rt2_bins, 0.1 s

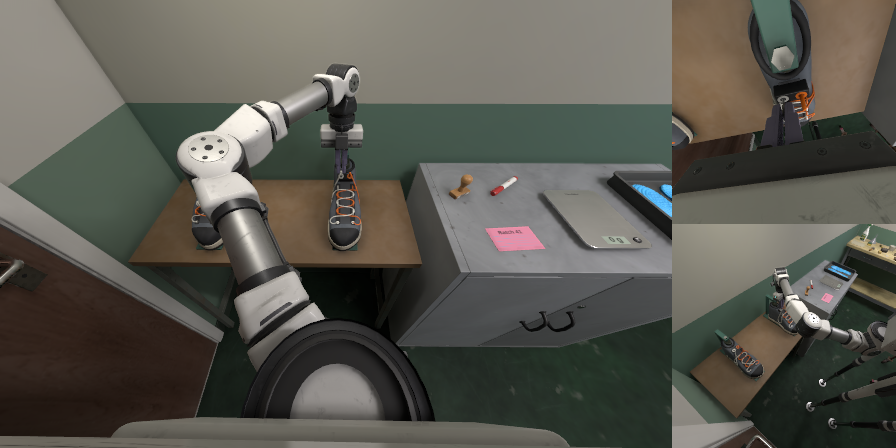R 802 -6 187, -16 0 -99, 1 -100 0, 5. Base. Camera 246 1 601, 63 1 -77, 1 -100 0

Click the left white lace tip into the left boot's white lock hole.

0 129 128 127 128 128 129 255 128 128 128
